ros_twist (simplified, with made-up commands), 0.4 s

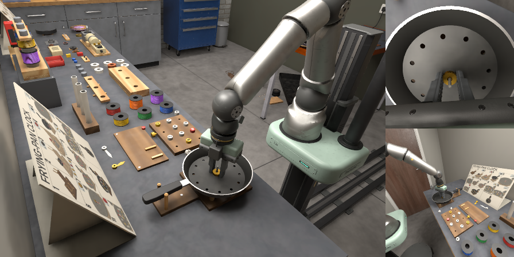R 511 55 49, 0 0 -100, -43 90 0, 23. Camera 915 482 600, -48 -67 -57, -84 54 6

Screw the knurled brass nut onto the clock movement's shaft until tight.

twist: {linear: {x: 0.001, y: 0.000, z: 0.000}, angular: {x: 0.00, y: 0.00, z: -0.29}}
gripper: {position: 0.038}
